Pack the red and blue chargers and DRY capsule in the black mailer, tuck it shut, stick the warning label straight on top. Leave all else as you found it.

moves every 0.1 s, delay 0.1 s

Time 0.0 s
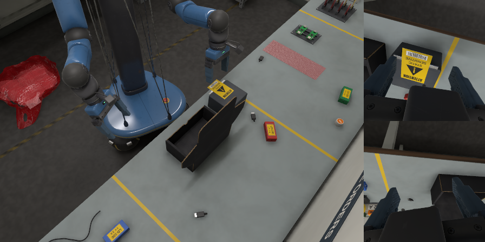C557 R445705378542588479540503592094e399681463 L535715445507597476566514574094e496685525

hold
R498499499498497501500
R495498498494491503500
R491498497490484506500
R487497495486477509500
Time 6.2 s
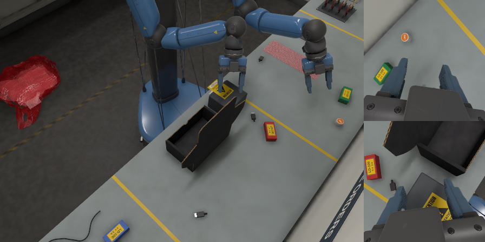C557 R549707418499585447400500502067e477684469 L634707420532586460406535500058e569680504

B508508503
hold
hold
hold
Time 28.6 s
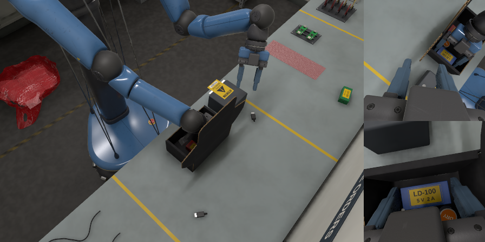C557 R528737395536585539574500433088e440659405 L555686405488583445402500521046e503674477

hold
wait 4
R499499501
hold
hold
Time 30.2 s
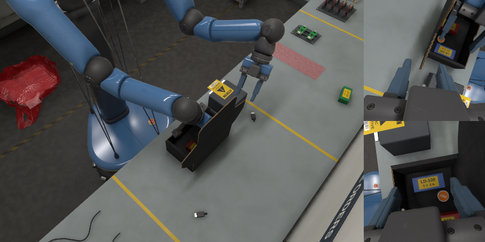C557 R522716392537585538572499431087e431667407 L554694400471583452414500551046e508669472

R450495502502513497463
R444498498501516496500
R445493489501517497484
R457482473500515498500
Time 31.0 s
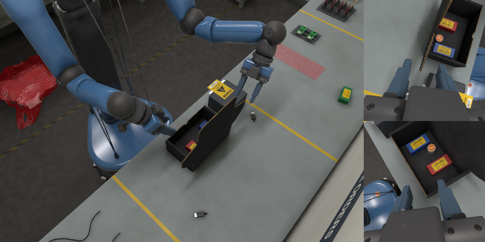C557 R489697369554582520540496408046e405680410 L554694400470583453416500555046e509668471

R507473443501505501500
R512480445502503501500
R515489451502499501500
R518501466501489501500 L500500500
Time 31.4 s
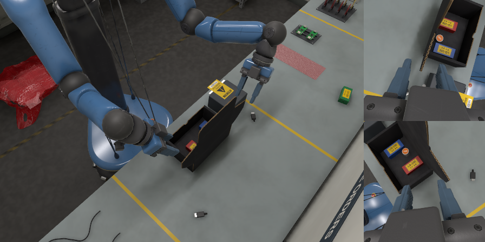C557 R494689346553582520537499407046e415669392 L554694400470583453416500555046e509668471

R519511481500481501500
R515514493500480500500
R510512501500483500500
R504507503499490500500
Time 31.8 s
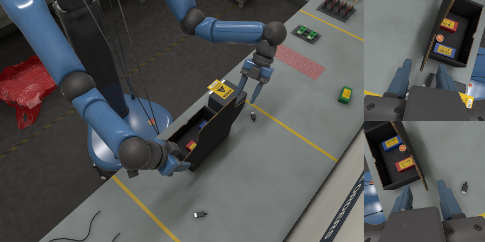C557 R500694341545582535561501421046e424657382 L554694399470583453416500555046e509668471

hold
hold
R500500500
hold
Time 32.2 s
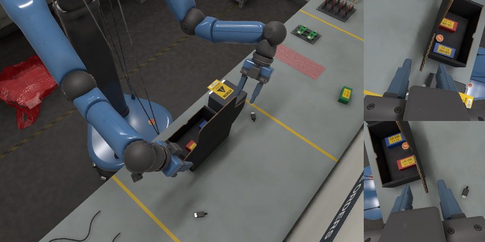C557 R500694341544583535563500422046e424656381 L554694400470583453416500555046e509668471

R501501500 L500501500500501500500
R503505503500496500500 L498505498500505500500
R506509506500492500500 L496509496500509500500
R507511507500491500500 L496511495500510500500
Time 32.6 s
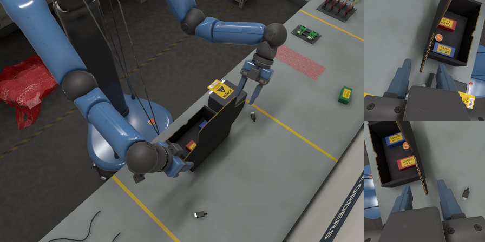C557 R501696342542583537566500425046e425656381 L553696399467583455419500559046e509668471

R506511507500491501460 L497511495500509500460
R503507504500494501460 L498506497500506500460
R501501502500498500460 L499501500500502500460
R500499501500500499460 L499500501
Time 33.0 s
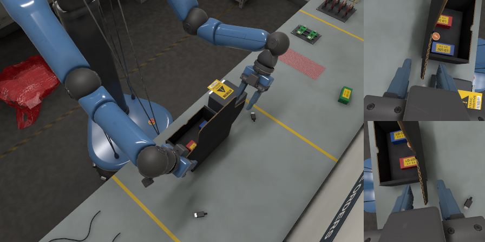C557 R504700344537583542574501433036e429651380 L552700397462583459426500568042e511665468

R499499501500501500471 L499500501500500500465
hold
R500500500500500500500
hold
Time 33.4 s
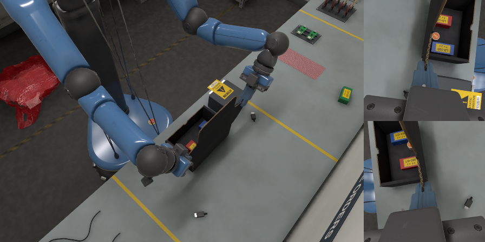C557 R503700344538583541573500432002e428652380 L552700397462583459426500568002e511665468

R500500500500501500500 L500499501500499500500
R499500502500507500500 L498499502500493500500
R496500505500515500500 L495499503499486500500
R494500508500522500500 L491499505500479500500
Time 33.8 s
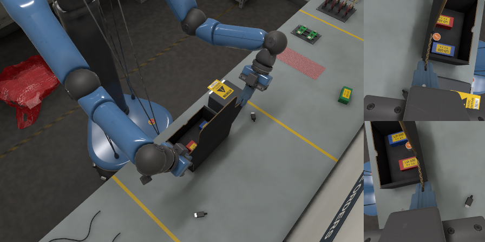C557 R503700345541583538568500427002e427654381 L552700398466583456421500562002e510667469

R493500510500527500500 L489500505500473500500
R494500512500529500500 L488500505500471500500
R496500513500529500500 L488500504500471500500
R498500512500529500500 L489500502500472500500
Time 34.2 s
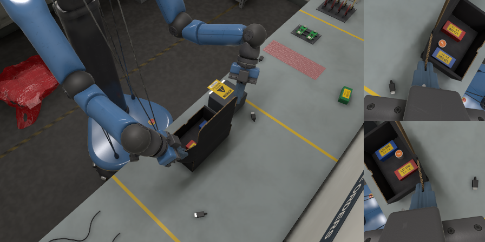C557 R500700349553583519533500406002e418669393 L547700400486583446403501526002e498676477

R499500512500529500500 L489500500500472500500
R500500512500529500500 L488500499500472501500
R501501512500529500500 L487500498500472501500
R502501513500529500500 L488500497499472500500
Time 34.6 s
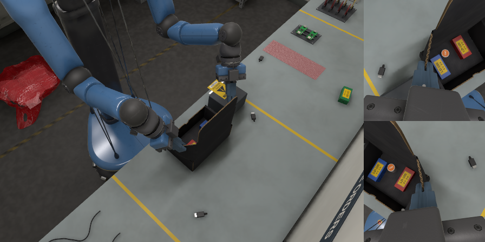C557 R500700355555583490483500401002e410678409 L542700400514583446403500476002e482683484

R502501513499528498500 L488501497498473499500
R502503513498525496500 L488502497496474498500
R501504513497523494500 L487503498494476497500
R499506513495520491500 L487504499492480496500
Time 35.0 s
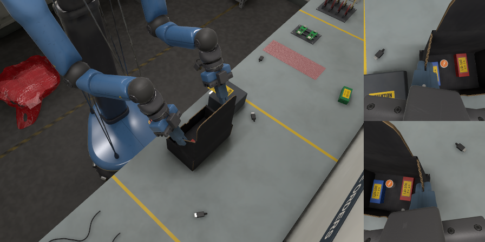C557 R501700359551580468449499414002e408681416 L537700399535580451418502443002e475685487

R498508512494516489500 L488506501490484494500
R496509511492512488500 L488508503489487493500
R495511510491509488500 L489509503489490492500
R495512508491505487500 L491510504489494491500
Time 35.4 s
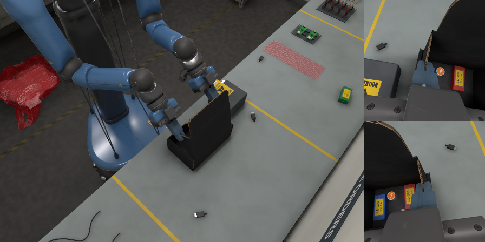C557 R499703364554566448430501429002e399685426 L532703400556567451434499425002e467687496

R494513507490502487500 L493511505489497490500
R493514506489501488500 L494511506490499489500
R493515505489500489500 L494512506490500489500
R494515504489499489500 L495512506490501489500
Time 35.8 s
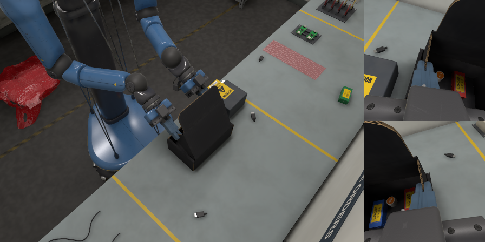C557 R496708368564542436428503430002e384687433 L528708402569543442437497422002e461687511

R494515503489499490500 L496512505490501489500
R495514502490499491500 L496512504491501489500
R496513501492499493500 L497511503492501490500
R497511501494499494500 L498509503493501491500
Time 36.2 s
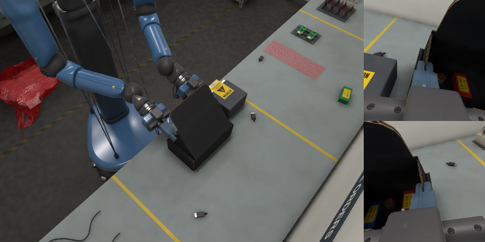C557 R495713369570523432430502429002e379687434 L527713404573525437435497424002e459686516

R497509501495499495500 L498507502494501492500
R498506501 L499504501496501495500
R499503501500500500500
hold
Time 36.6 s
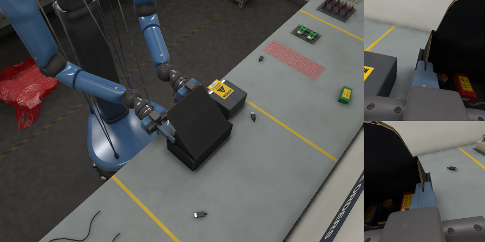C557 R494715369572513431431501428002e378687435 L526716405574514434434498425002e459686517

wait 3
L500498499
L500497499
hold
hold
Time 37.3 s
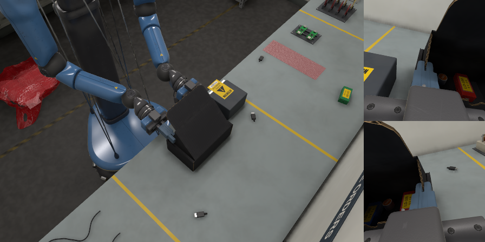C557 R494715369571513431431502428002e378687435 L526716405574514434434498425002e459686517

hold
L499499500500500500520
hold
hold
hold
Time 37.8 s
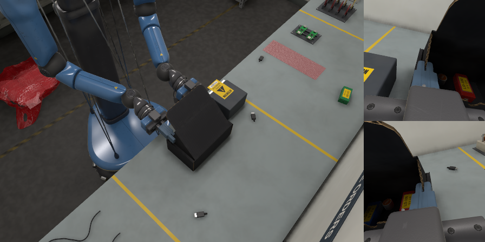C557 R494715369572514431431502428002e378687435 L526715405574514434434498425002e459686517

hold
hold
L497500503
L490498509
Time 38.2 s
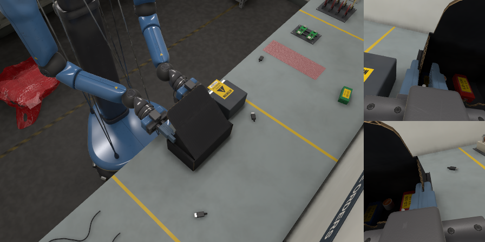C557 R494715370572513432431501428002e378687435 L526715405574514434434498425022e459686517

L482493514501500501493
L476485515504500503500
L474478511506499505485
L475473505509499508500
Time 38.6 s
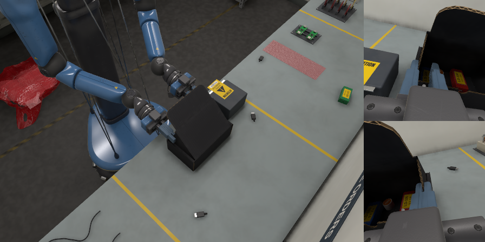C557 R494715370572513432431501428002e378687435 L518712410574517435434498425022e459684525

L475469499512500511482
L473466495514502514500
L475467491515502517500
R500502499501500500500 L481471486517502518500
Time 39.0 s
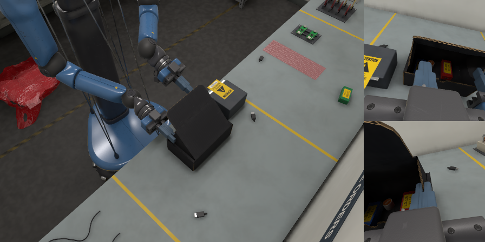C557 R494715370572513432431501428002e378687435 L506696410567544440434500425000e463685522

L488476483518502518500
L495479481517501519500
L501482480517501519500
R500502499 L503486479517501518500
